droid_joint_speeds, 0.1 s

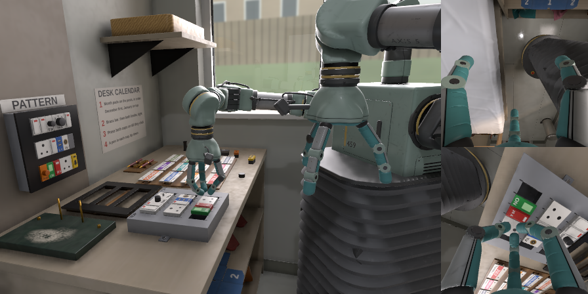R joints 97 25 -92 91 -120 110 -117, 526 -100 90, 0 0 -100, 84 -54 0, 11, tips 0 -16 145, 11 6 144, -11 6 144. L joints 122 50 -92 124 -101 120 -56, 360 222 228, 0 0 -100, 0 -100 0, 142, tips 0 82 147, 71 -41 147, -71 -41 147. Torso joints 237. Base. Camera 666 627 398, -24 -94 -24, -97 26 -3

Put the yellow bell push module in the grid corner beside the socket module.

[-0.06, 0.79, 0.14, 0.89, -0.10, 0.14, 0.91, 0.72, 0.000, 0.000, 0.000, 0.000, 0.000, 0.000, 0.000, 0.000, 0.000, 0.00, 0.00, 0.00, 0.00, 0.00, 0.00, 0.00, 0.00, 0.000, 0.000, 0.000, 0.000, 0.000, 0.000, 0.000, 0.000, 0.000, 0.000, 0.000, 0.000, 0.00]
